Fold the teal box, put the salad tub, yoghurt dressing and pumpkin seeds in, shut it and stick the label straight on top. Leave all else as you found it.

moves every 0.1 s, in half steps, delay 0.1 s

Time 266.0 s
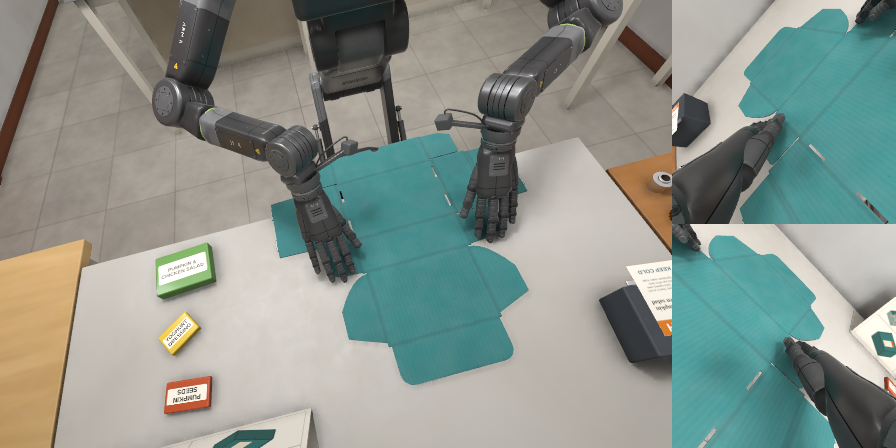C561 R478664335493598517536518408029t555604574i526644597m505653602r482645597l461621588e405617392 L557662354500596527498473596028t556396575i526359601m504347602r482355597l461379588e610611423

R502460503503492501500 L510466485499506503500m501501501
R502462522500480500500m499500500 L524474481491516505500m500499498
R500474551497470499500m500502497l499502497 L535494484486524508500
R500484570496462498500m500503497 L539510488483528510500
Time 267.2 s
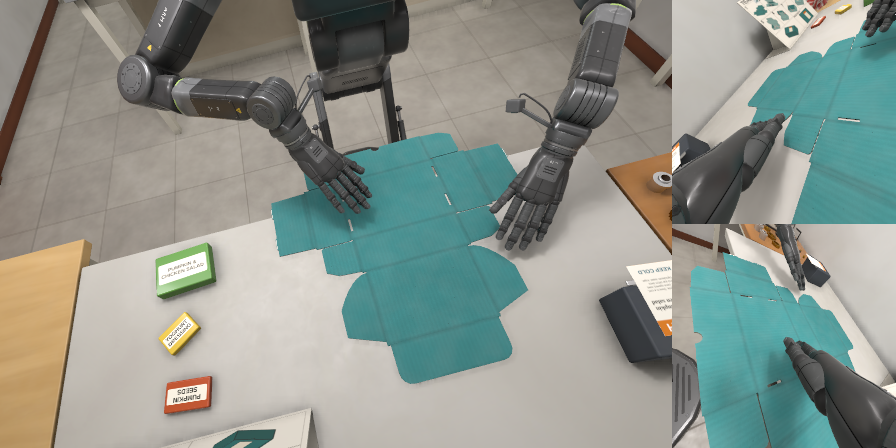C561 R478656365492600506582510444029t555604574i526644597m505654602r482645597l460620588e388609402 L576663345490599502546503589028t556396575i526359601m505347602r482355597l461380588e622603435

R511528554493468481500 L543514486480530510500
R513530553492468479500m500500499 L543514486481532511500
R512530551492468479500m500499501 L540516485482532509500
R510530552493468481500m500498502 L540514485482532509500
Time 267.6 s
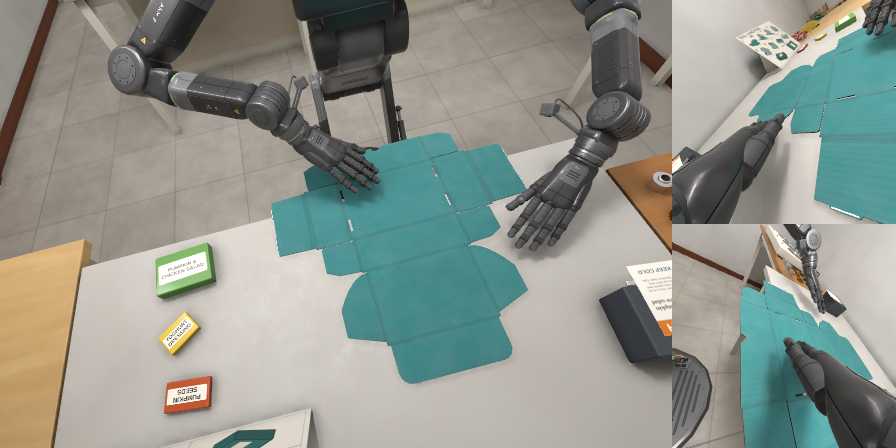C561 R481661376505600500594496465030t555604574i526644597m505655600r482645597l460620588e383607409 L585666341482598491563519575028t556396575i526359601m505347602r482355597l460380588e621606436

R510528548494470483500 L540514485482530509500
R506518529496482489500 L544514483480530510500
R502508511 L540514485482530509500
L524508490488520507500
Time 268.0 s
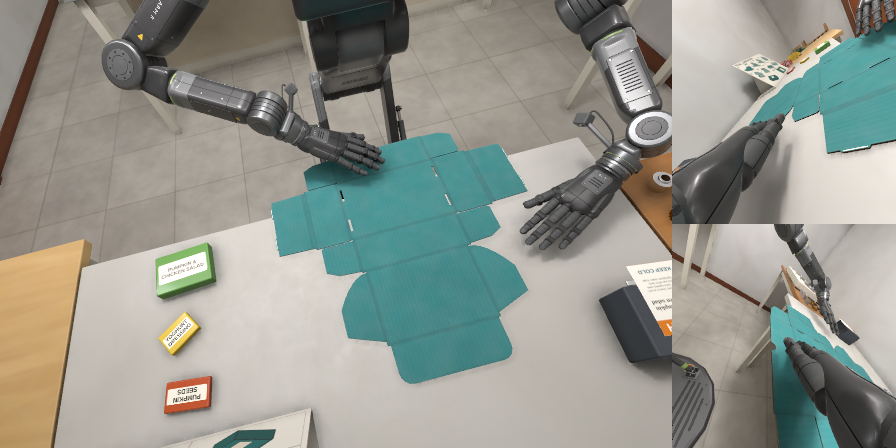C561 R484667385517599497597483484029t555604574i526644597m505653602r482645597l460620588e381605411 L593669338472595483576533557028t556396575i526359601m505347602r482355597l460380588e614611429

hold
hold
hold
hold
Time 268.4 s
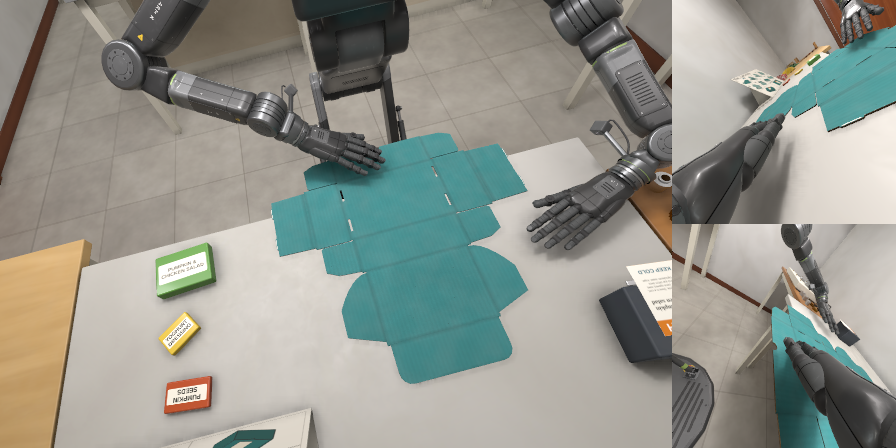C561 R484667385517599497597483485029t555604574i526644597m505653602r482645597l460620588e381605412 L596670336467592480579538548028t556396575i526359601m505347602r482355597l460380588e611611423

hold
R500498500 L500500500
L500502500
hold
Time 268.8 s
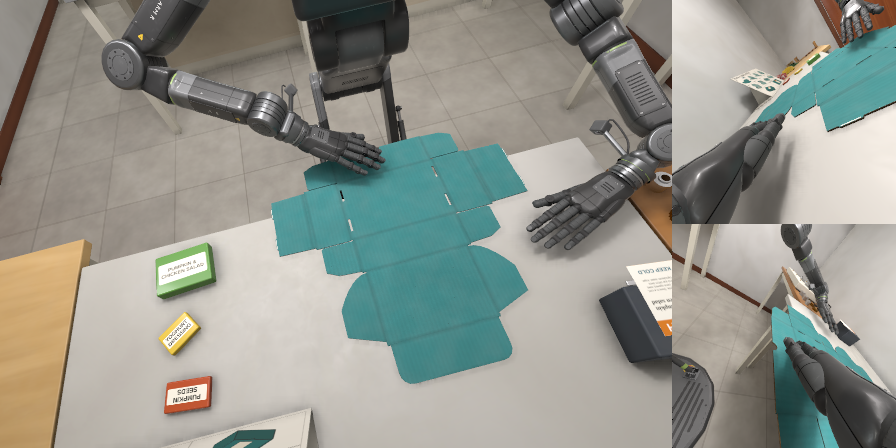C561 R484667385517599497597483484029t555604574i526644597m505653602r482645597l460620588e381605412 L596671337468593481579538548028t556396575i526359601m505347602r482355597l460380588e611611423

hold
hold
R498516504500498500500 L485512502
R496534505 L473524502
R496538505 L475522501
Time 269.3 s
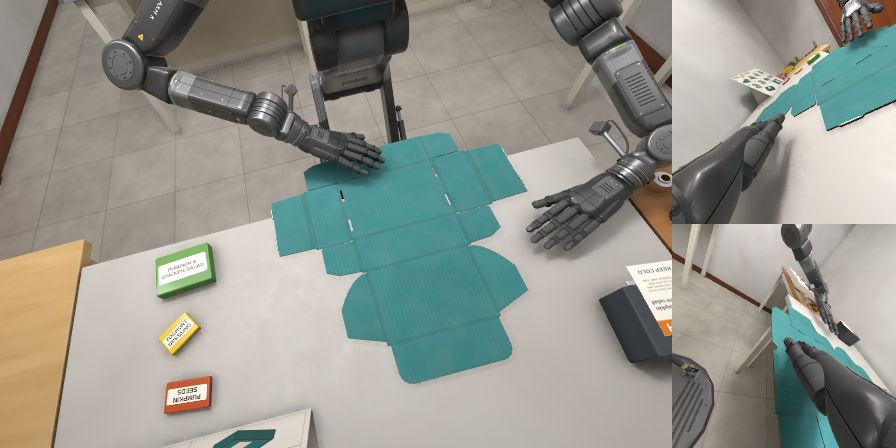C561 R484668385517599497597483485029t555604574i526644597m505653602r482645597l460620588e381605412 L595672337468593480579538548028t556396575i526359601m505347602r482355597l460380588e610611423

R499530503
R500524500
R498522501500500500500
R498514501
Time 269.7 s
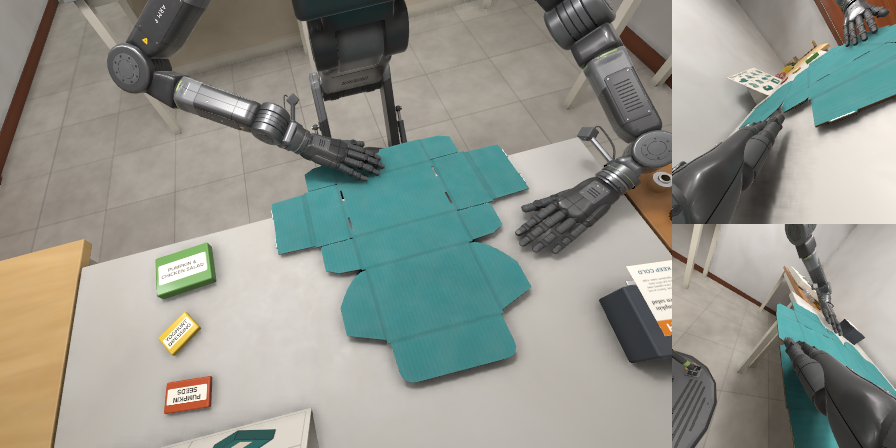C561 R483675386517598497597482485029t555604574i526644597m504654601r482645597l460620588e382607412 L592675337468593481579538548028t556396575i526359601m505347602r482355597l460380588e609613423

hold
R500502500r501498502
Rm500499502l500502497
Rr501498503 L495500499
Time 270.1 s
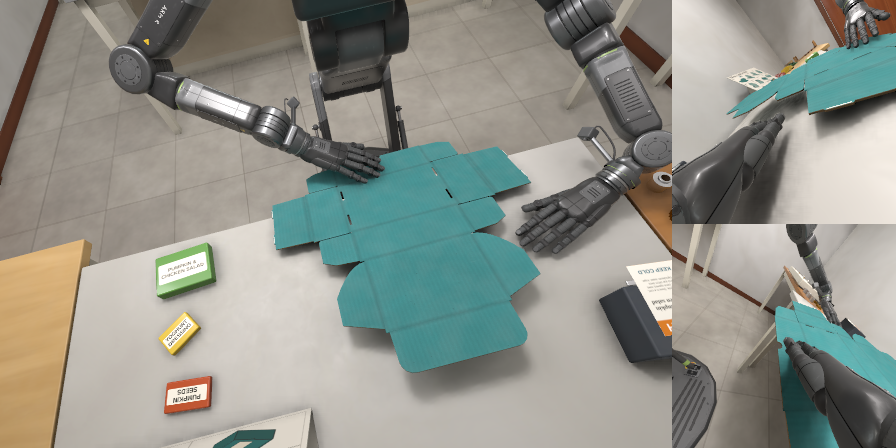C561 R483677386518598497597482485029t555604574i526644597m504654601r482646596l460621588e382608412 L592675337468593481579538548028t556396575i526359601m505347602r482355597l460380588e609613423

Rr501498503l500503496 L469500488498502501500e495500491
Rm500496503r501497503 L441500475498504501500
Rm500496504 L425498468499506503500
Rm500497502l499502497 L422500467498506504500
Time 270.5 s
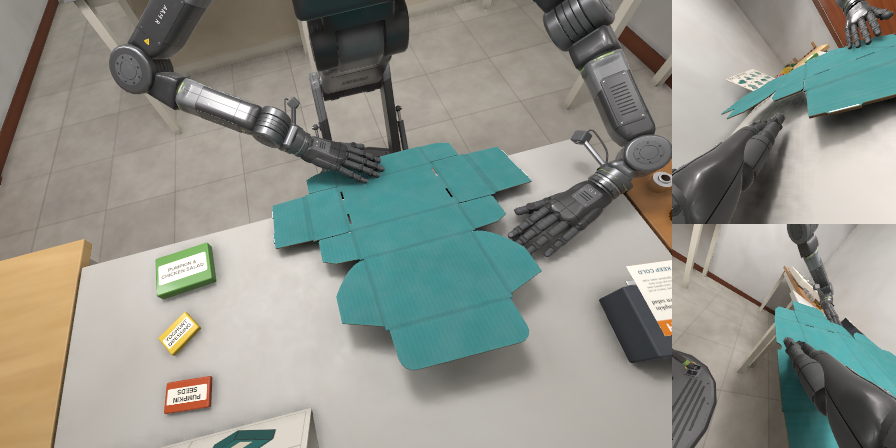C561 R483677386518598497597482485029t555604574i526644597m504653603r482646597l461621588e382608412 L586675334467592480580538547028t556396575i526359601m505347602r482355597l460380588e607613421

Rm500501498 L425500468498506504500
Rr500498502 L425500468498506504500
Rm499501499r499498503 L424498466498506504500
R500498500m499499501r499497503 L429500470498506501500
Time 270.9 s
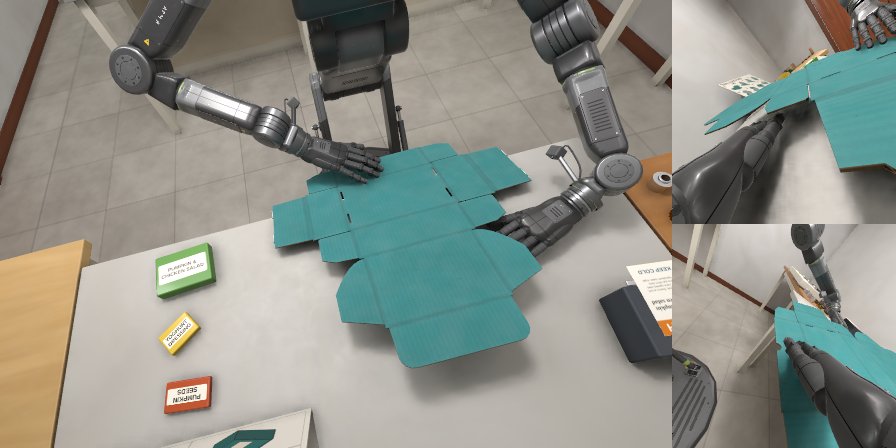C561 R483677386518598497597482486028t555604574i526644597m505652602r483645597l460621588e382608412 L570675327464591481581541543028t556396575i526359601m505347602r482355597l460380588e599615415

R500486500m500501500r499498503 L454500481498504501500
R502472499
R506460494501502506500
R512450488501502513500r500501499 Lm499499499
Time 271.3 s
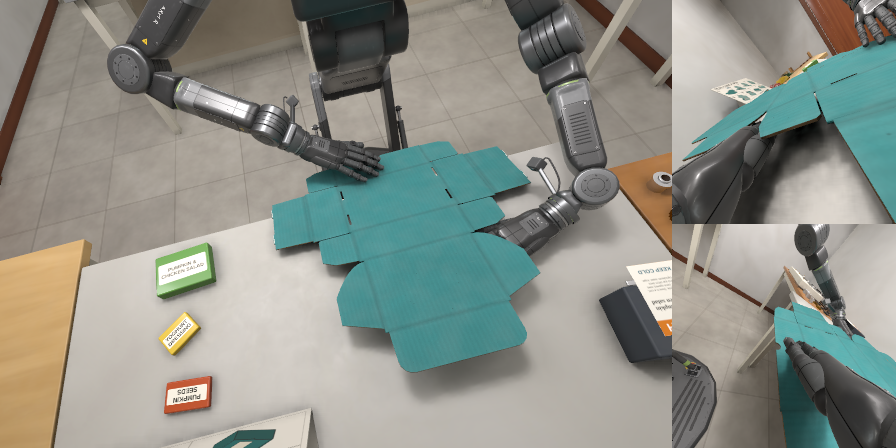C561 R483674385517598498597482485029t555604574i526644597m504654602r482643599l460621588e382607412 L560675323462591481581542540028t556396575i526359601m505347602r482355597l460380588e593615410

R519440477504504523500r500502498
R522436466507506531500
R515442451506506534500
R504456441507508535500
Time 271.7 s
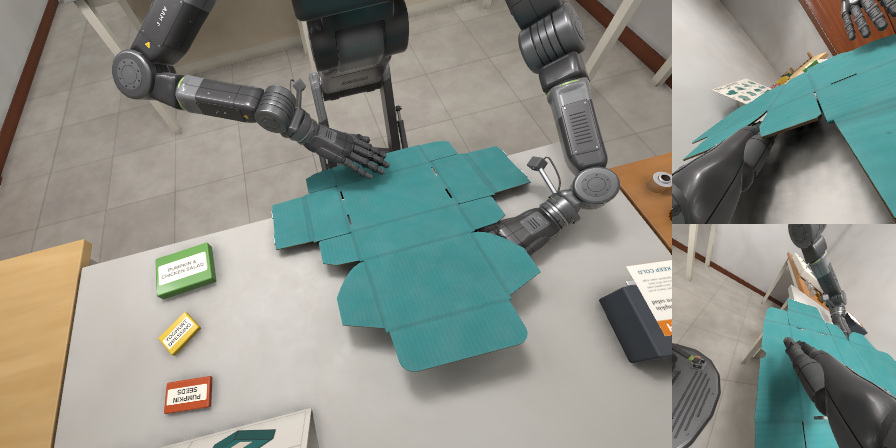C561 R486663381503600500598497482029t555604574i526644597m505654602r482645598l460621588e386609406 L561675323462591481581542540028t556396575i526359601m504346602r482355597l460380588e593615410

R496468435507508535500
R491476431506508534500
R488492444505506527500
R486508464504504519500 Lm501500500
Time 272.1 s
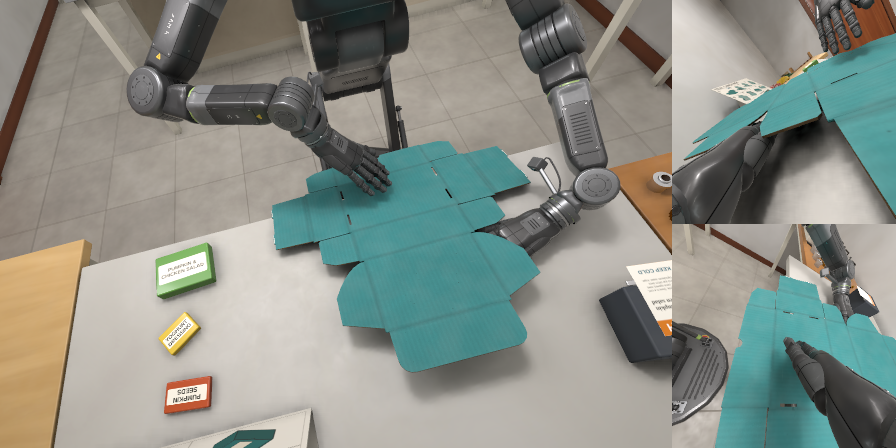C561 R485656368479598505595522477029t555604574i526644597m505654602r482645598l460621588e398610391 L561675323462591481581542540028t556396575i526359601m504346601r482355597l460380588e594615410

R485524486503502510500
R486536499 Lm501500501
R484546505
R484548508499500503500r500497503 L498494501
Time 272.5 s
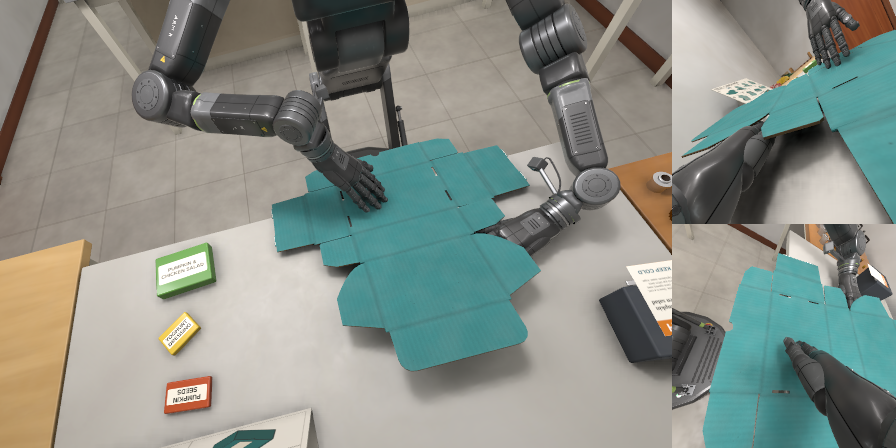C561 R482659363471595508592530476030t555604574i526644597m506656598r482645598l460621588e400610389 L561676323462591481581542540028t556396575i526359601m505346601r482355597l460380588e594615410

R486540508m498494507r500497503 L495478496496500509500i501497495m500500499
Rm498493509r500497503 L493460492493500516500m499500500
Rm498490512r500497502 L490450506493500516500t500499498i501496494e528504527
Ri501499501r501497503e515502486 L489446528496500512500t500498497i500497495e547508551
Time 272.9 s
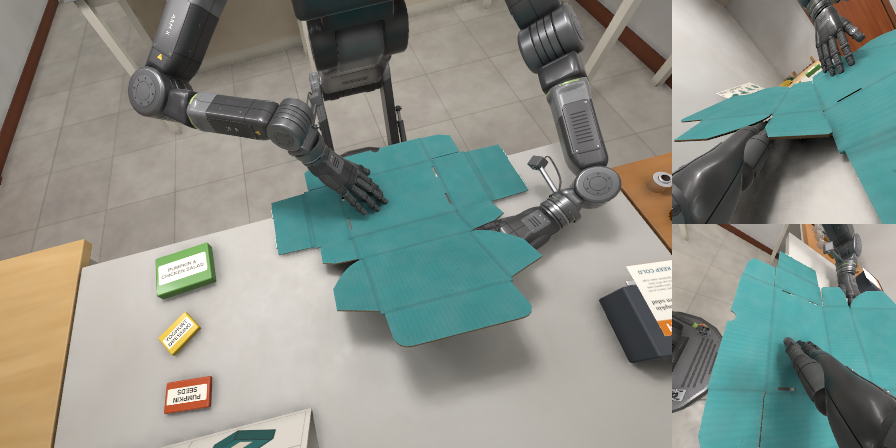C561 R481663363477597504594524475033t555604574i526644596m505660593r482647595l460621588e397610393 L559672323458588479579547539030t555397577i527359600m505346602r482355597l460380588e593616410

Rm498489514 L488450549498500508500i500498497m500500499e553510566
Rm498487515r501497504 L489452556499500503500t502499496i500500499m500499498
Rm498486516r500497503 L488456558502498499500t503499496m500500499
Rm498485517 L489460560504498495500i500500499m500500501
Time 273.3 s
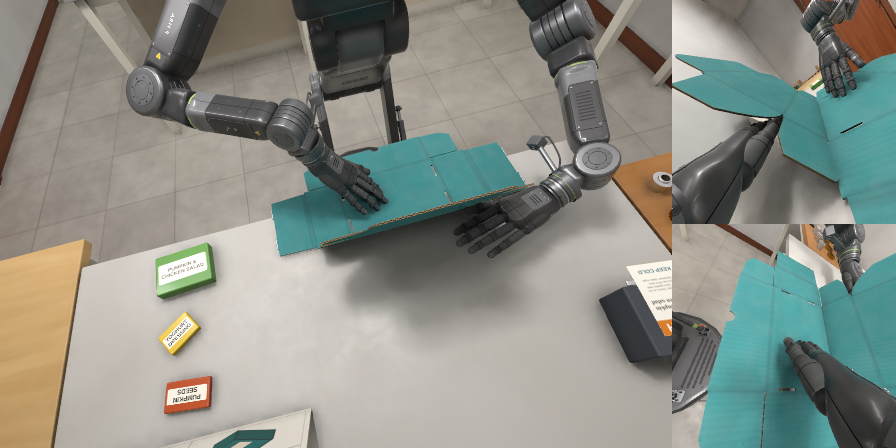C561 R481663363477597504594523476033t555604574i527644596m505660593r482646595l460621588e397609393 L557663330454586476577552538029t554396576i527359601m504346601r482355597l460380588e604617422

R490522503i500499501m497485518r500497504 L489464563507498489500i500496495
Rm497484518r501495506 L490466564510498485500t502498495
Rm496483519 L490468564514498480500m501500500
Ri500500499m495485516r499498502 L495476561514498477500t504499496m500499498
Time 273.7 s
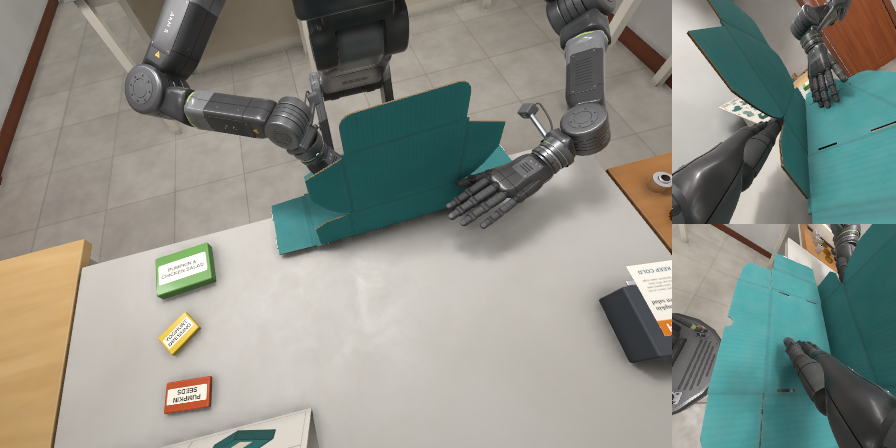C561 R481663364478597504594522476030t555604574i527643597m507657597r483645597l460621588e396609393 L555656343462590479580543542028t554396575i526360601m504346602r482355597l460379588e614613434

Rm494484516r499500500 L498486539510500485500t504500498e531462512
Rm494483517r499501500 Lt505501499m500501500
Ri500501500 Lm500501501
Rm494482518 Lt505502500
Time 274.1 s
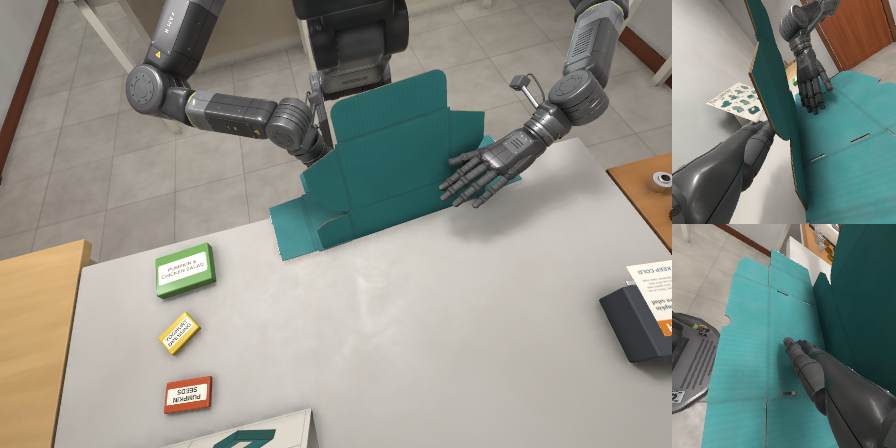C561 R481663364478597504594523476030t555604574i527643597m506657598r482644599l460621588e397609393 L555653352473595485583531546027t555394571i526359600m504346601r482355597l460379588e621605437

Rm494481518r500498502 L500504493t505503501
Rr500497503 L501512467493502511500
Rm493480519r500498502 L504522437487504524500t503502502
Rr500501499 L507530421486504527500t501502503
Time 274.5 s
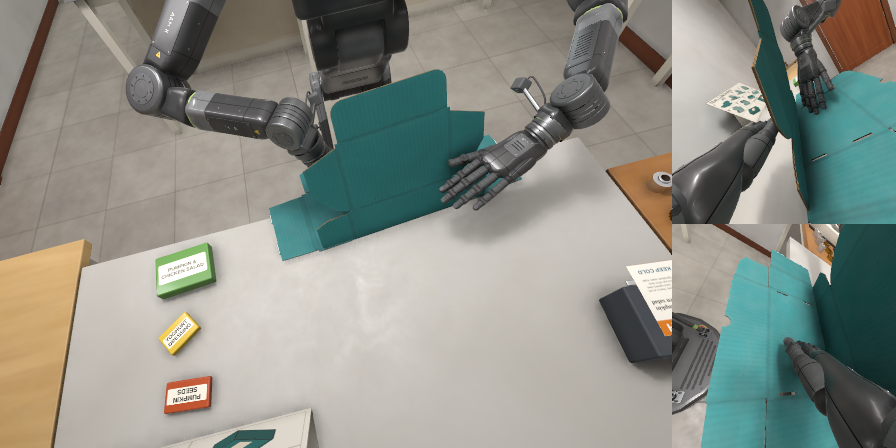C561 R481663364478597504595523477030t555604574i527644597m505656599r482643600l460621588e397609393 L555654350470594484583535545028t558396571i526359600m504347602r482355597l460379588e619607436

Rm494480519 L510534419489504521500
Rr501501498l500502497 L518536424491502512500t499501503
Rm493479520r501501498 L527538432495502508500t499501502
Rm493478520 L546538452t499500501
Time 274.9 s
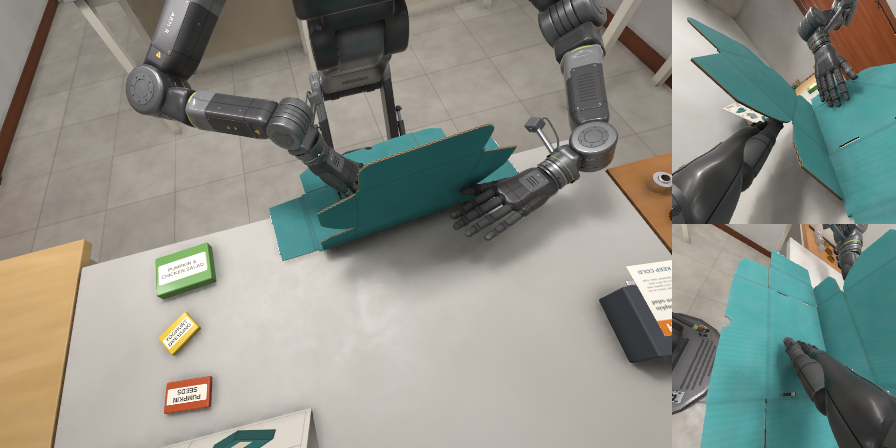C561 R481663364478597504595522477030t555604574i527644597m505656599r482644599l460621587e397609393 L557660334454586477577551539029t558397574i526359600m504347602r482355597l460379588e607616426

Rm493477520r500501499 L561534473501498497500t501500500
L576522506504492491500t500500499
Rm493477520 L585510533506488487500t501500499e551486546
Rm493476520 L589500551508486486500t498499499e567482569
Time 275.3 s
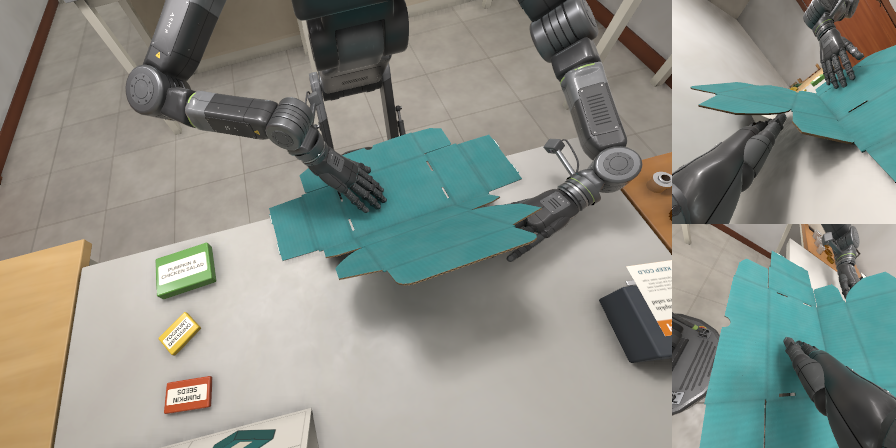C561 R482663363478598504595522477030t555604574i527644597m505655600r483645597l461621588e397609393 L568667329455586477577550540029t557397575i526359600m504347602r482355597l460379588e602616419

L585496556508484486500e565480573
Rm493476520 L583492557510482485500e560474576
Rm494476520 L574492558511484484500e555468572
L553502557515486482500e546466561
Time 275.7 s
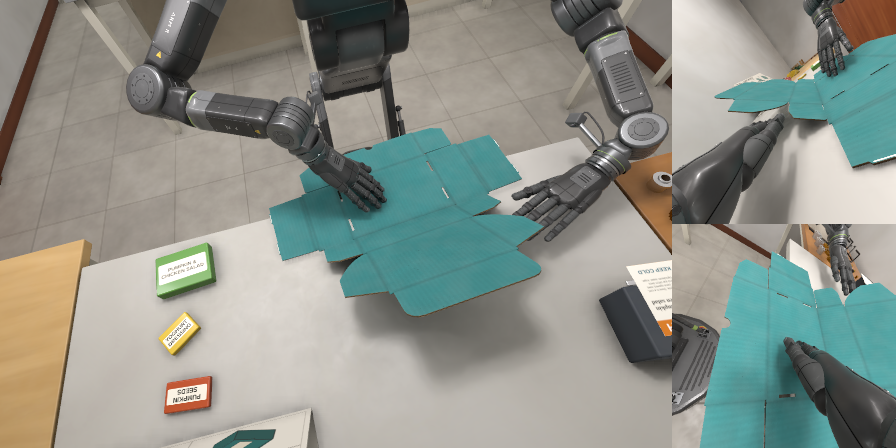C561 R482663364478598504595522477029t555604574i527644597m504654601r483645597l461621588e397609393 L587666341467592478576540551029t556396574i526359600m504347602r482355597l460379588e616611434

Rm494476520 L526516552515490479500e536468548
L510514532511494484500
hold
L498500497l500497497
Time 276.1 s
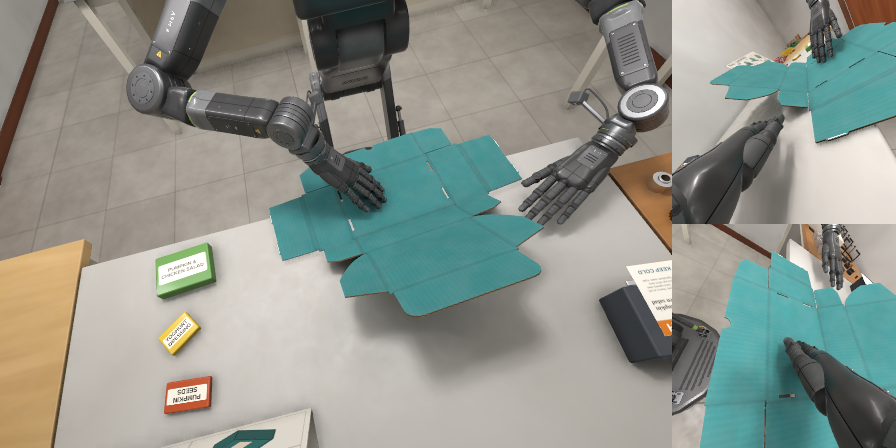C561 R482663364478598504595522477029t555604574i527644597m504654601r483645597l461621588e397609393 L595668352481597484576525560029t555396574i526359600m504347602r482355597l460379587e623605444

Rm495476521
L498500497
Rm495475521
Rm495476520 L500500496
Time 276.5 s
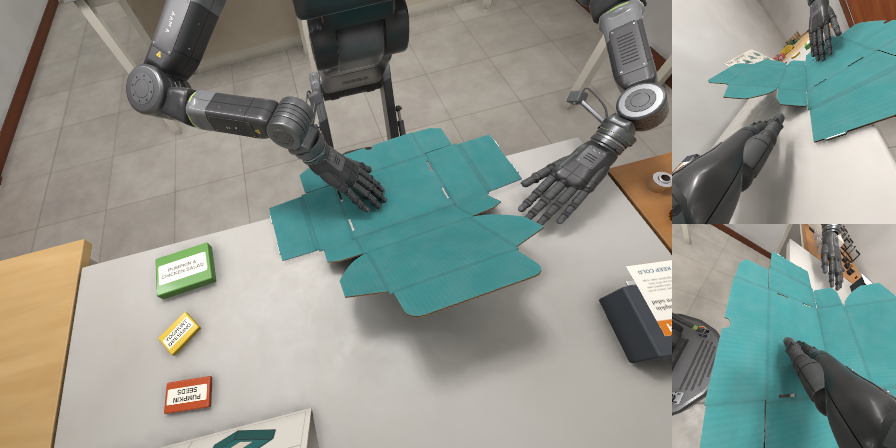C561 R482663364478598504595522477029t555604574i527644597m504654601r483645597l461621588e397609393 L595668352481597484576524560029t555396574i526359600m504347602r482355597l460376584e623605444

L498502492
Ll500501500
hold
Ll500501501
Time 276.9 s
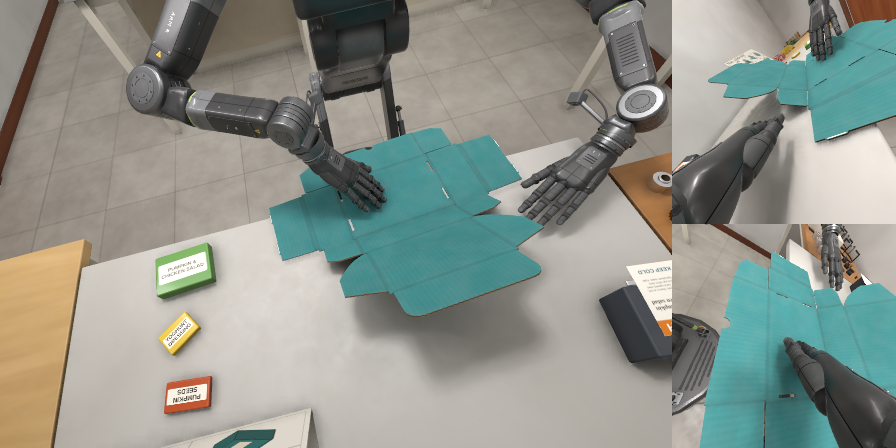C561 R482663364478598504595522477029t555604574i527644597m504654602r483645597l461621588e397609393 L595668351481597485576524560029t555396574i526359600m504347602r482355597l460377585e623605443

hold
L489502504501498502500
L470510516498492504500
L456514520498488504500
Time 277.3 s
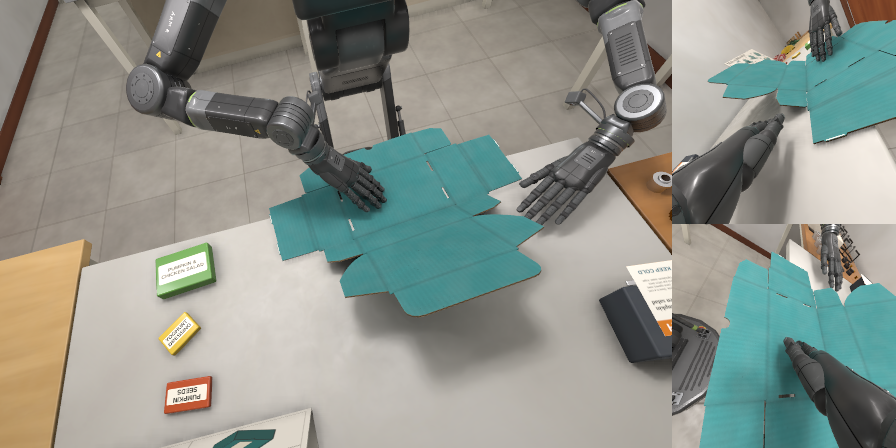C561 R482663364478598504595522477029t555604574i527644597m504654602r483645597l461621588e397609393 L594669352481597484575525561029t555396574i526359600m504347602r482355597l460377585e623605444

L450512514498490504500
Rm495477519 L451504504497494502500
L451500497
L455488503
